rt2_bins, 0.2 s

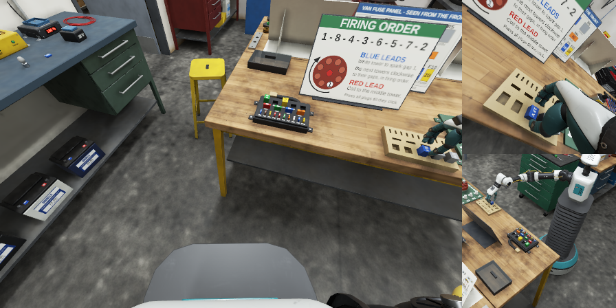R 464 -676 63, 0 0 -100, 93 -36 0, 38, tips 15 20 125, 23 73 125, 6 73 126, -10 40 66, -21 39 59. Base. Camera 101 -8 531, 59 0 -81, -1 -100 0

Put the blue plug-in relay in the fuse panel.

0 128 128 120 128 128 128 156 128 128 128 128 128 128 128 128 128 128 128 128 128 128 128 128 128 128
